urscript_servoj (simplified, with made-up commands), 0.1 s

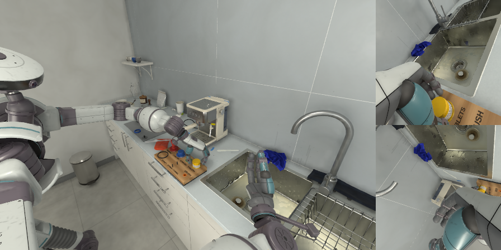R joints 115 91 -111 89 25 54 -117, 682 -590 325, 52 48 70, 47 53 -71, 36, tips 21 30 153, 34 86 155, 9 86 155. L joints 99 13 -86 91 51 -66 48, 722 -222 72, -2 3 -100, -81 58 3, 54, tips 21 -20 153, 34 -93 155, 9 -95 154. Torso joints 488. Base. Camera 217 -811 696, 55 71 -45, 77 -63 -5
right: servoj([2.0024, 1.5933, -1.9415, 1.5534, 0.4394, 0.9395, -2.0427])
right: rq_move(178)
right: set_thumb([0.021, 0.030, 0.153])
right: set_index([0.034, 0.086, 0.155])
right: set_middle([0.009, 0.086, 0.155])
left: servoj([1.7222, 0.2199, -1.5065, 1.5949, 0.8939, -1.1568, 0.8328])
left: rq_move(140)
left: set_thumb([0.021, -0.020, 0.153])
left: set_index([0.034, -0.093, 0.155])
left: set_middle([0.009, -0.095, 0.154])
set_torso([0.488])
set_base([0.000, 0.000, 0.0000])

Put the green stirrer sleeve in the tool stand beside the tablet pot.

left: servoj([1.7416, 0.2210, -1.5062, 1.6008, 0.9117, -1.1637, 0.8354])
left: rq_move(132)
left: set_thumb([0.021, -0.019, 0.153])
left: set_index([0.034, -0.097, 0.155])
left: set_middle([0.009, -0.097, 0.154])
set_base([0.000, 0.000, 0.0003])
